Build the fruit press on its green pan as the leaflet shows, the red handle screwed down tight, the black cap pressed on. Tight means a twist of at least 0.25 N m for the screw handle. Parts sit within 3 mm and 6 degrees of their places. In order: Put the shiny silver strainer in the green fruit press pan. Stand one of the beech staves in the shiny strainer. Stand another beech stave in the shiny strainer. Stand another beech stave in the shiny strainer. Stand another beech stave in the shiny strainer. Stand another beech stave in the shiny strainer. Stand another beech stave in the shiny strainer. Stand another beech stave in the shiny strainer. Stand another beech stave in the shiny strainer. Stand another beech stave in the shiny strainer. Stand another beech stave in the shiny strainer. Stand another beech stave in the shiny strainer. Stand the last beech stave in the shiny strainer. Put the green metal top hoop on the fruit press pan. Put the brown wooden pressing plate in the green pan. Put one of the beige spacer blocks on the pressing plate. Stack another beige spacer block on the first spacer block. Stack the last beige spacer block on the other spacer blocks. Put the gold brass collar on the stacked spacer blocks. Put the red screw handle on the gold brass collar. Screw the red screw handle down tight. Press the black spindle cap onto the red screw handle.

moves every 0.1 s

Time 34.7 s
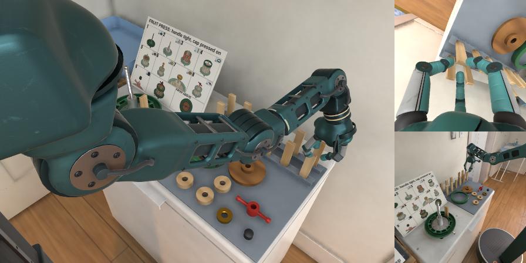C545 R591663390496598517426486565027t500478653i519511653m481511653e528608351

R500509501
R500518501
R500521500
R500519500
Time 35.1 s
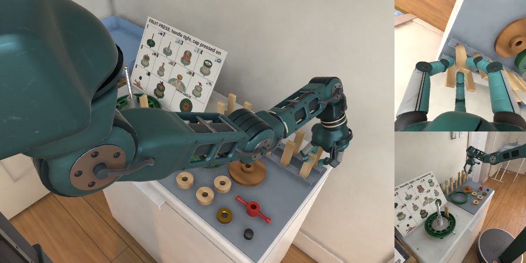C545 R591670390496598517426486565027t500478653i519511653m481511653e528608351

R500511500
hold
hold
R500500500t500503500i497498500m503499500
Rt500509500i492496500m507496500
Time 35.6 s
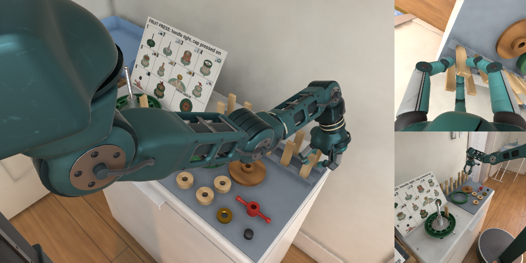C545 R591672390496598517426486565026t500478653i518511653m481511653e528608351

Rt500503499i498499499m502499499
Rt500505498i493496497m507496497
Rt500504500i496498500m504498500
Rt500503501i497498501m502499501
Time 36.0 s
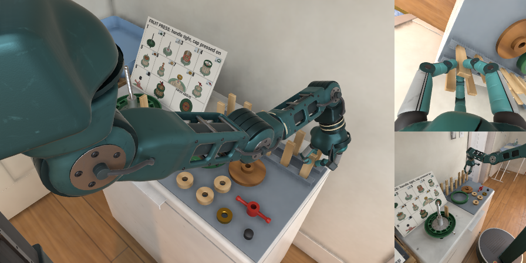C545 R591672390496598517426486565013t500485652i513507652m487508652e528608351

Rt500503501i502501501m497501501
Rt500501499i497498498m503498498
Rt500504497i493496496m508496496
Rt500506496i489493494m512493494
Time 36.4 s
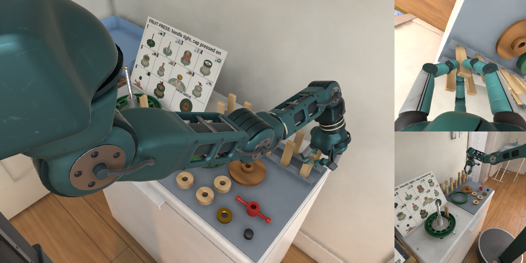C545 R591672390496598517426486565011t500487652i512507652m487508652e528608351

hold
hold
R500490500
R500480500
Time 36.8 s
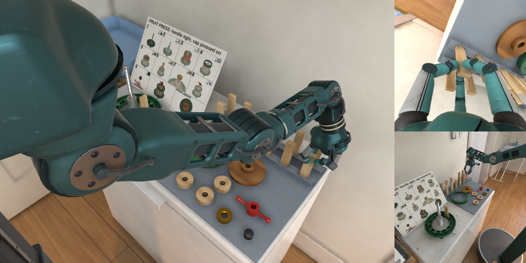C545 R591670390496598517426486565010t500488651i512507652m488507652e528608351

R501476502
R501477504500498500500i490494494
R500473510500496499500
R499468516500494499500
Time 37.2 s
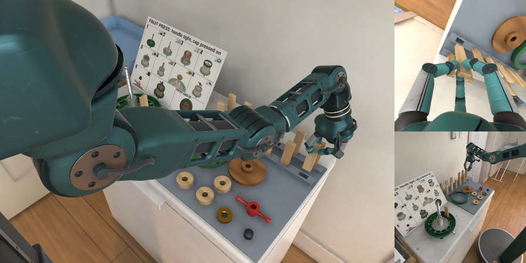C545 R591660392497598517424486563009t500488651i512507652m488507652e528606353

R496463523500492500500
R492460528500489500500
R487464527499488500500
R482471525499487501500
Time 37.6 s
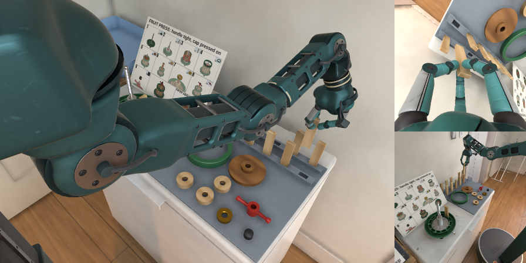C545 R588644403495599516415487552009t500488651i512507652m488507652e528598359

R474478527499485502500
R467483531499483502500
R459488534498480501500
R453492536498478501500
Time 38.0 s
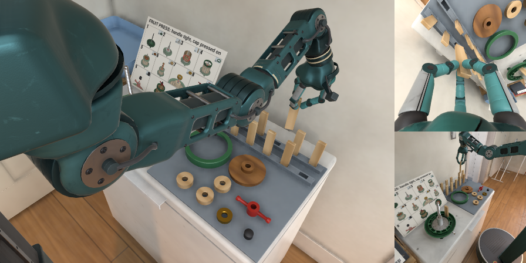C545 R574636415489599512405486529009t500488651i512507652m488507652e522596366

R449497536499477502500
R448499534499477502500
R447501532499477502500
R447501531500476502500
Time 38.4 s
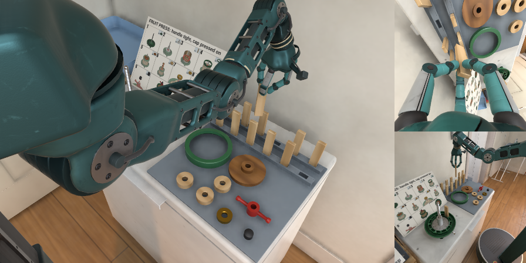C545 R552636429484599505401484497009t500488651i512507652m488507652e511599373

R446503530500476502500
R446505530499476501500
R445507529499476501500t500504498i490493494m510493494
R445509528500475501500i490493494m510493494
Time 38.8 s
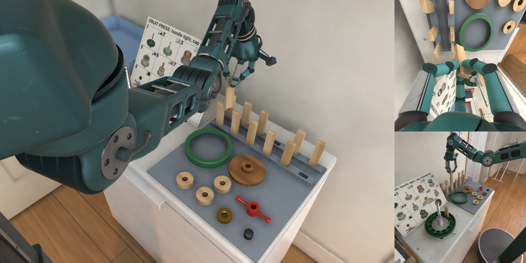C545 R529638442482598497409483462009t500488651i512507652m488507652e499599379

R446512527501475501500i490493494m510493494
R446515526501475501500i490493494m510493494
R446517524502474501500i490493494m510493494
R445519522503474500500i490493494m510493494
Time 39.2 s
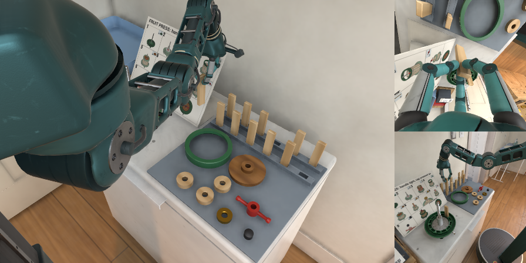C545 R505644452483598491430482431009t500488651i512507652m488507652e488599382

R444519519503474500500i490493494m510493494
R443519516503474500500i490492494m510493494
R443518512504475499500i490492494m510493494
R444517509504477499500i490492494m510493494
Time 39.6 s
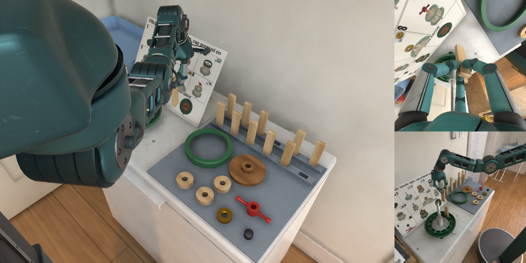C545 R481652459488599490461486409009t500488651i512507652m488507652e476601383

R449515506503481500500i491492494m510493494
R457512504502486500500i491492494m510493494
R469509503502492501500i491492494m510493494
R480506502502496501500i491492494m510493494
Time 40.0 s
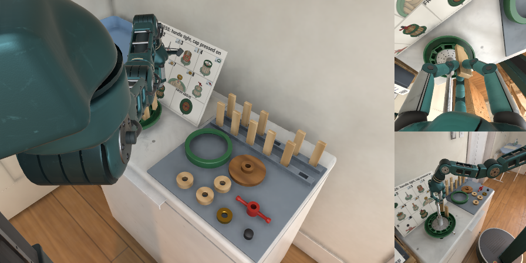C545 R463657461491599491481489402009t500488651i512507652m488507652e467602383

R489504500i491492494m510493494
R495502500i491492494m510493495
R498500500500500500500t500504499i491492494m510493495
Ri491492494m510493495
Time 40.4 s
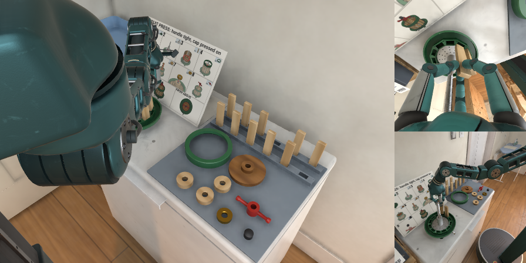C545 R460659461490599491483490402009t500488651i512507652m488507652e466602383

Ri491492494m510493494
Rt500504498i491492494m510493494
R500501499i491492494m510493494
R500503497i491491494m510493494
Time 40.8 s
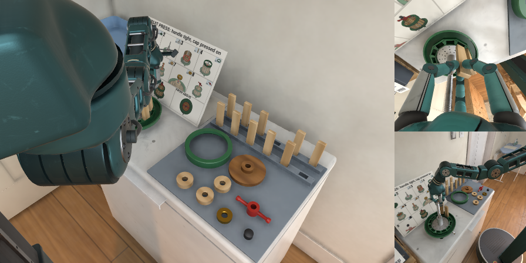C545 R459659461490599491483490402009t500488651i512507652m488507652e466602383

R501505495i491491494m510493494
R501507496i491491494m510493494
R500509498i491491494m510493494
R500510501i491491494m510493494
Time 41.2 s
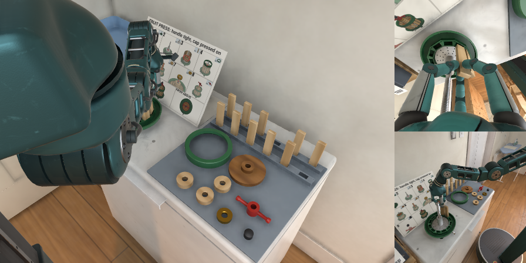C545 R460662459490599491483490402009t500488651i512507652m488507652e466605381

R501510503i491491494m510493494
R501509504i491491494m510493494
R501508504i491491494m510493494
R501505503i491491494m510493494
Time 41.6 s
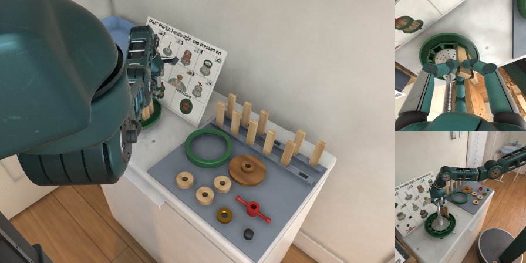C545 R460666461490599491483489402009t500488651i512507652m488507652e466602383

R501503502i491491494m509493494
Ri491491494m509493494
Ri491491494m509493494
Ri491491494m509493494
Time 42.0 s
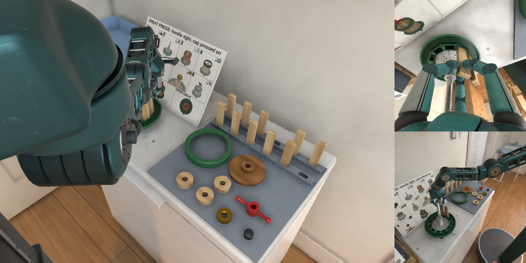C545 R460666461490599491483490402009t500488651i511507652m488507651e466601384

Ri491491494m509493495
Rt500503498i493493495m507494496
R500500500t500501500i498498499m502498499
Rt500499500i501500500m499500500
R500499500t500499500i501501500
R500497500t500498500i501501500m499501500
R500488500t500497500i502501500m498501500
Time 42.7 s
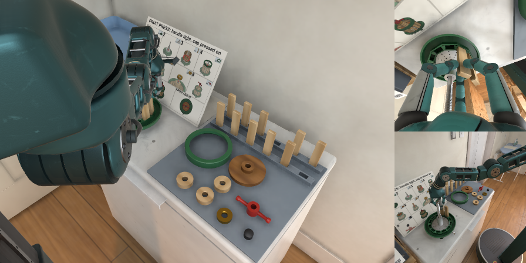C545 R460665461490599491483490402014t500486652i514508652m486508652e466601383

R500479500
R501478500t500493500i505503500m495503500
R504481499499501500500m496502500
R512482499499503499500
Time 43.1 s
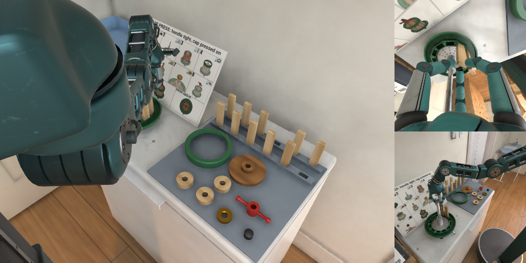C545 R461657461491599491482489402025t500480652i518510652m482511652e466601383

R522483498500505498500t500498501
R534488494500508498500m499500501
R545492490499511497500t500499501
R554496486499513496500
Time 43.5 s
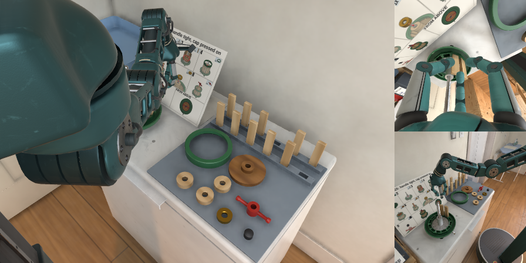C545 R477652459493599492469490406027t500478653i519511652m481511653e472604382

R559498485500514496500
R561501482500514496500
R561501482500514496500
R560502480501514496500
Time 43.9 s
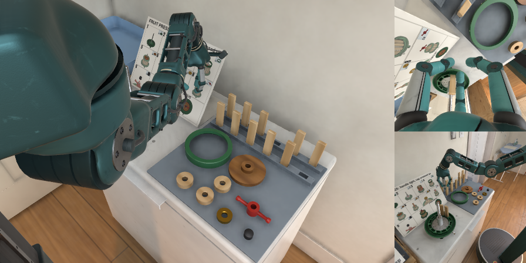C545 R503652452497600494449493414028t500478653i519511652m481511653e482609378

R559502480501515495500
R559502479501515495500
R559502478501514495500
R559502477501514495500
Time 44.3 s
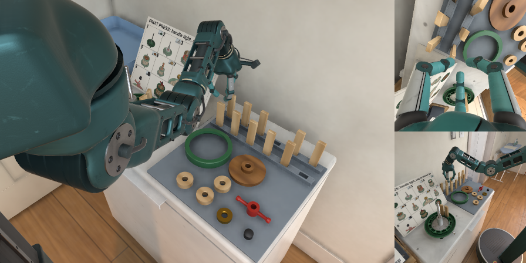C545 R528653443503600496432499427028t500478653i519511652m481511653e492613373

R558501477501514495500
R558502476501514495500
R558502475502514495500
R558502475502514495500
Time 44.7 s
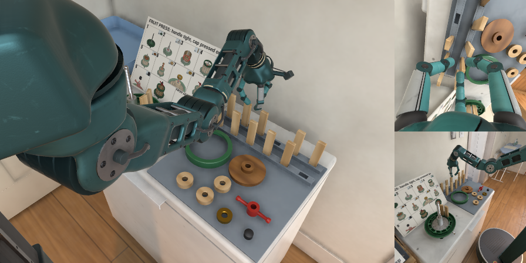C545 R554654433508600497418505443028t500478653i519511652m481511653e502613369

R557502474502514495500
R556504473502514495500
R553506473502513495500
R546510475502512496500
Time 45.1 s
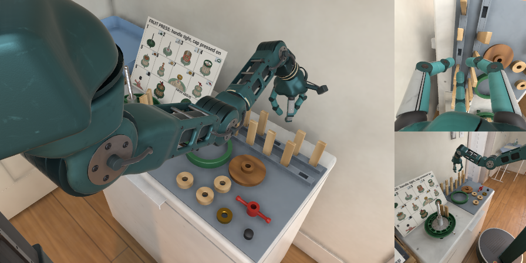C545 R577656422514599498409512460028t500478653i519511652m481511653e512610365

R536513479502509496500
R522515486502506497500
R511515492501503498500
R504511496
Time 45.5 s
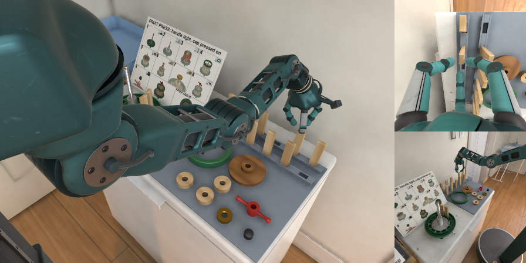C545 R586662417517599499407515468028t500478653i519511652m481511653e517610362

R502506498
hold
hold
hold
R499509500500501500500
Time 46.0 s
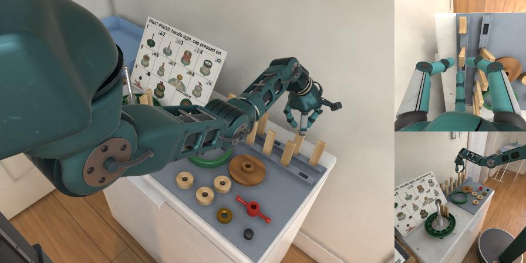C545 R586663416517598499407516468028t500478653i519511652m481511653e517610361

R499518500
R500521500
R501518500
R500511500
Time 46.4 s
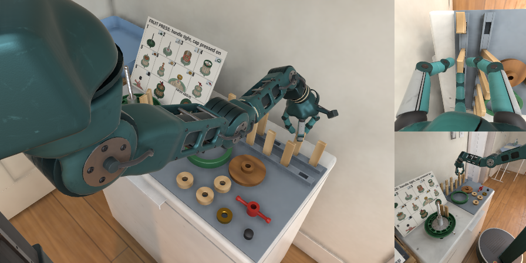C545 R586671416517599498406516469028t500478653i519511652m481511653e517609362

R500504500
hold
R500500500500501500500t500503500i498499501m503498500
Rt500509500i493496501m508495500
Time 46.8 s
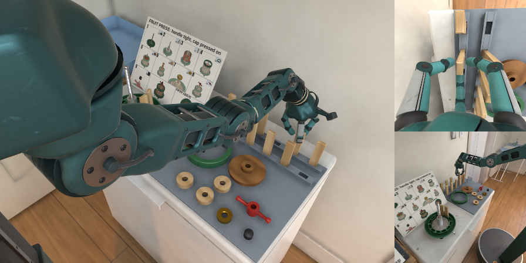C545 R586672416517598498406516469027t500479653i519511652m481511653e517608362

Rt500505499i497498499m504498499
Rt500505498i493496497m507496497
Rt500502500i497498500m503499500
Ri499500501m503498501
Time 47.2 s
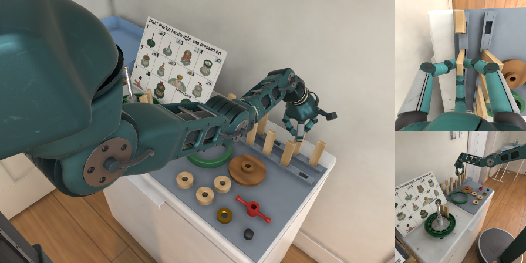C545 R586672416517599498406516469014t500485652i513508652m487507652e517608362

Rt500501499i499499499m501500499
Rt500504497i494497496m505497496
Rt500507496i490494494m508495494
hold
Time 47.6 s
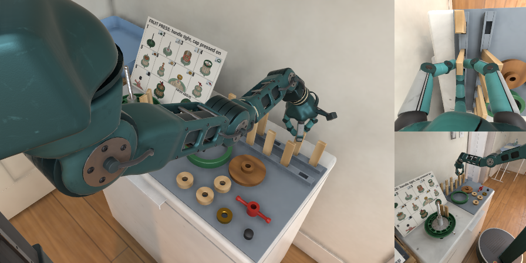C545 R586672416517599498406516469011t500486651i513507651m489506651e517608362

hold
hold
R500489500
R499479500
